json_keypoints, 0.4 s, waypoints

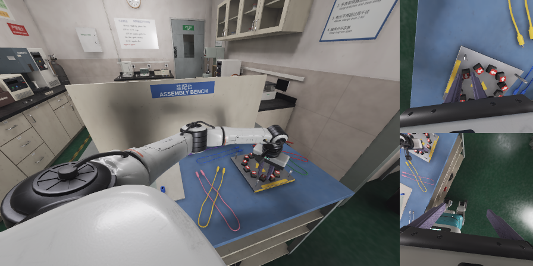R 335 -164 525, 0 0 -100, 0 -100 0, 128. L 640 246 57, 21 4 -98, -17 98 0, 27. Base. Head 54 32. Camera 123 72 574, 50 68 -53, 81 -59 0
{"right": {"points": [335.3, -163.9, 644.5, 335.3, -89.9, 524.5, 335.3, -237.9, 524.5]}, "left": {"points": [615.5, 242.2, 174.3, 636.1, 269.6, 56.9, 644.3, 223.3, 57.0]}, "base": [0.0, 0.0, 0.000], "head": [0.938, 0.558]}

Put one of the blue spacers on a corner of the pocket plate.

{"right": {"points": [335.3, -163.2, 644.2, 335.3, -89.2, 524.2, 335.3, -237.2, 524.2]}, "left": {"points": [571.1, 274.9, 220.3, 582.6, 309.5, 102.8, 603.3, 258.6, 102.7]}, "head": [0.929, 0.559]}
